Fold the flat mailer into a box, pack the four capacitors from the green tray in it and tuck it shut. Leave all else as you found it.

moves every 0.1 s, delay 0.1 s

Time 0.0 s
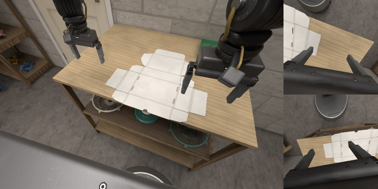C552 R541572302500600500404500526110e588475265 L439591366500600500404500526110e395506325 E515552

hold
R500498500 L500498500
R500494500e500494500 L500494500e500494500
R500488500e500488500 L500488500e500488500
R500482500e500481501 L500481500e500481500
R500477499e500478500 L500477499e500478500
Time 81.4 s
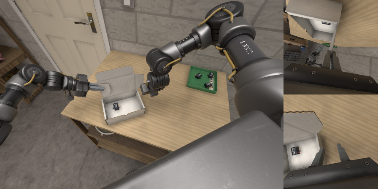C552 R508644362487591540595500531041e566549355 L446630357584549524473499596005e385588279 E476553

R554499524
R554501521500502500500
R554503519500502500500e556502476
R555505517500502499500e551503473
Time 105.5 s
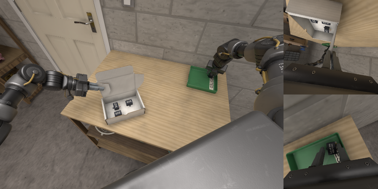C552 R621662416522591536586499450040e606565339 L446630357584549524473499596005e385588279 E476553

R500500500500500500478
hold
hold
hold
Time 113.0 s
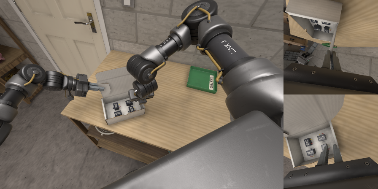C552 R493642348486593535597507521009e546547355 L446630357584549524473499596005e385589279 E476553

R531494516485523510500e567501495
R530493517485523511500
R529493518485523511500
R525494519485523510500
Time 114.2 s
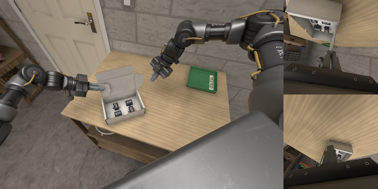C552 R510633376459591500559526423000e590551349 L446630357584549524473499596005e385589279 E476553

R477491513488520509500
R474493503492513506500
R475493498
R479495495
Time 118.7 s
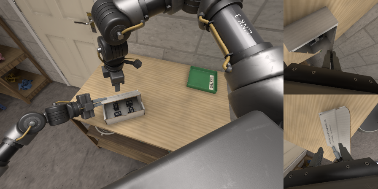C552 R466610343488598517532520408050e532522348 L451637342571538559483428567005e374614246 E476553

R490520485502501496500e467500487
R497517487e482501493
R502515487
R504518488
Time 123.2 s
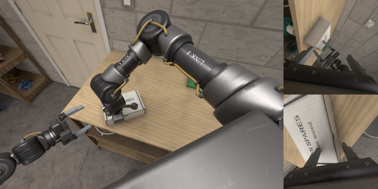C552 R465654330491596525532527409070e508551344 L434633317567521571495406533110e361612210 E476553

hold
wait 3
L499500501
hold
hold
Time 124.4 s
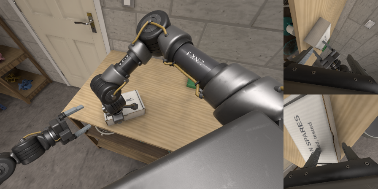C552 R465654330491596526532527409070e508552344 L433633317567521571495406533110e361612210 E476553

R512470505
R523468506e523469509
R536472510 Le498497501
R546479513
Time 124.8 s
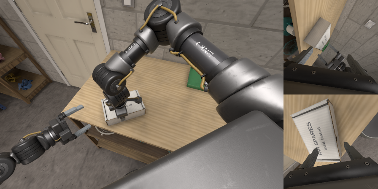C552 R471643331492597524532526409091e513543346 L433633317567521571495406533110e362611210 E476553

R550484515
R551486516
R551486515
R551486515e560487507
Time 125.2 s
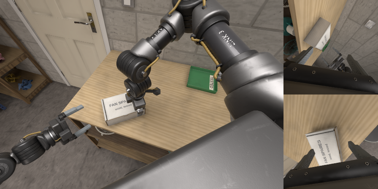C552 R491637337492597524532526409109e532536352 L433633317567521571495406533110e361611210 E476553

R548487513e557488503
R543488512e554491500
R534491510e544493498
R525494508
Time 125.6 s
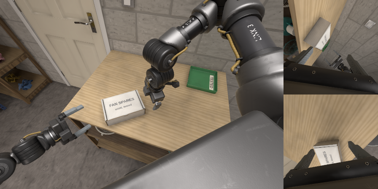C552 R509631343491597524532526409109e555532354 L433633317567521571495406533110e361611210 E476553

R513497504
R504498501
hold
hold
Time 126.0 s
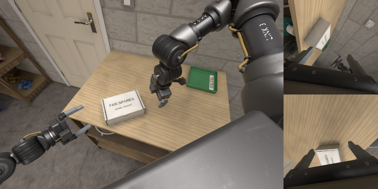C552 R514630344492597524532526409109e564531353 L433633317567521571495406533110e361611210 E476553

hold
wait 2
L501499499
hold
hold
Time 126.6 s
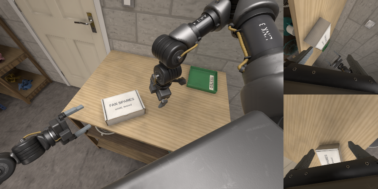C552 R514630344492597524532526409109e564530353 L434633317567521571495406533110e361611210 E476553

L500500500
hold
hold
hold
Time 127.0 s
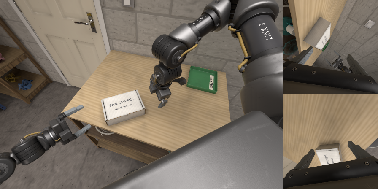C552 R514630344492597524532526409109e564530353 L434633317567521571495406533110e361611210 E476553

hold
hold
hold
hold
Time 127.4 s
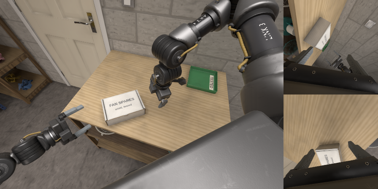C552 R514630344492597524532526409109e564530353 L434633317567521571495406533110e361611210 E476553

done
